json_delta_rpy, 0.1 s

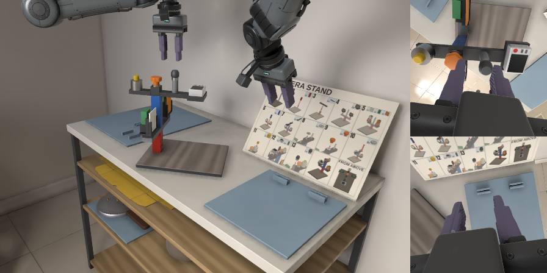R 351 -312 278, 53 0 -85, 0 -100 0, 43. L 278 56 343, 6 1 -100, 52 -85 2, 38. Base. Camera -359 -756 511, 65 65 -39, 72 -69 4

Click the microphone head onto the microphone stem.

{"left": {"position": {"x": 0.9, "y": 21.1, "z": 7.4}, "rotation": {"roll": 0.4, "pitch": -2.6, "yaw": -2.9}}}
